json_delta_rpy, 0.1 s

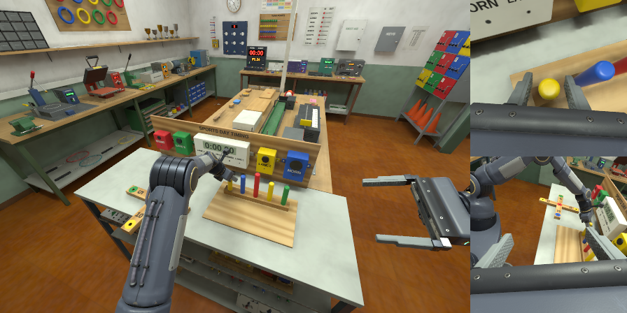R 344 -228 430, 14 93 -35, 95 -3 30, 110. L 720 157 114, 52 -33 -79, -54 -84 0, 48. Base. Camera 59 15 733, 80 15 -59, 18 -98 0

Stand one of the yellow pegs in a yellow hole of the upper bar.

{"left": {"grip": 0.07}}
